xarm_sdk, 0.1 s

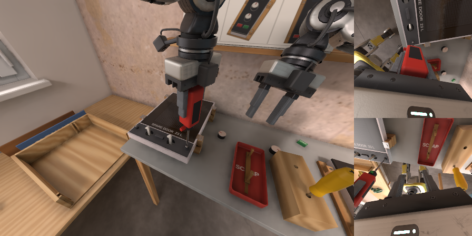R 363 -220 234, -25 29 -92, -17 -95 -26, 49. L 369 -33 254, 1 0 -100, 65 -76 0, 42. Base. Head 0 40. Camera 124 0 427, 77 0 -64, 0 -100 0
right.set_servo_cartesian([362.7, -219.9, 233.7, -164.5, 16.7, -5.7])
right.set_gripper_position(378)
left.set_servo_cartesian([369.4, -33.3, 253.8, 179.8, -0.5, 40.3])
left.set_gripper_position(323)
base.move(0.0, 0.0, 0.0)
head.move(0.0, 40.1)

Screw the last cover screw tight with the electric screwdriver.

right.set_servo_cartesian([363.6, -220.3, 233.1, -164.5, 16.9, -5.6])
left.set_servo_cartesian([369.5, -33.3, 245.1, 179.8, -0.3, 40.1])
left.set_gripper_position(246)
